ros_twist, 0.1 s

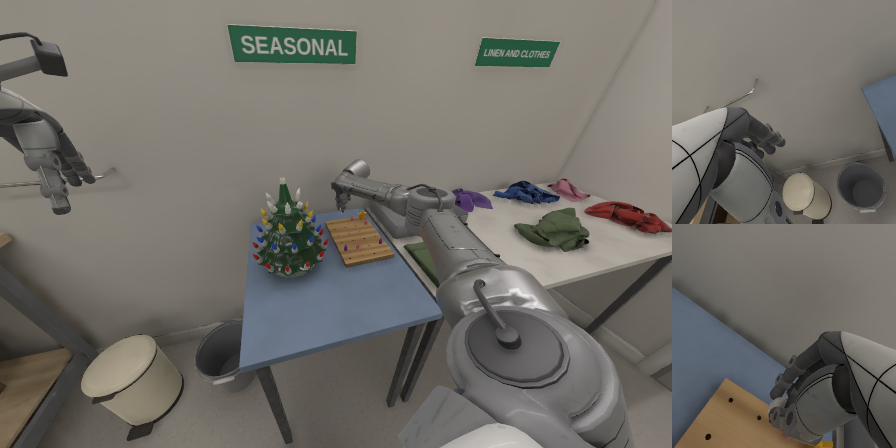R 805 -607 101, 1 0 -100, 93 -36 1, 4, tips 17 41 133, 26 64 135, 7 58 134, -11 44 64. L 629 72 444, 0 0 -100, -100 0 0, 104, tips 9 10 133, 25 -112 135, 6 -113 135, -11 -113 131. Base. Head -37 33. Camera 128 -56 590, 66 -51 -55, -61 -80 0

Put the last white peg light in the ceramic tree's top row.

right_twist: {linear: {x: -0.119, y: 0.144, z: 0.140}, angular: {x: 0.11, y: -0.13, z: -0.16}}
right_gripper: {position: 0.000}
right_thumb: {thumb_x: 0.010, thumb_y: 0.021, thumb_z: -0.010}
right_index: {index_x: 0.001, index_y: -0.011, index_z: 0.000}
right_middle: {middle_x: 0.000, middle_y: 0.000, middle_z: 0.000}
right_ring: {ring_x: 0.000, ring_y: 0.000, ring_z: 0.000}
left_twist: {linear: {x: -0.004, y: -0.002, z: 0.002}, angular: {x: 0.00, y: 0.00, z: 0.00}}
left_gripper: {position: 0.104}
left_thumb: {thumb_x: 0.000, thumb_y: 0.000, thumb_z: 0.000}
left_index: {index_x: 0.000, index_y: 0.000, index_z: 0.000}
left_middle: {middle_x: 0.000, middle_y: 0.000, middle_z: 0.000}
left_ring: {ring_x: 0.000, ring_y: 0.000, ring_z: 0.000}
cmd_vel: {linear: {x: 0.000, y: 0.000}, angular: {z: 0.00}}
head: {pan: 0.00, tilt: 0.00}
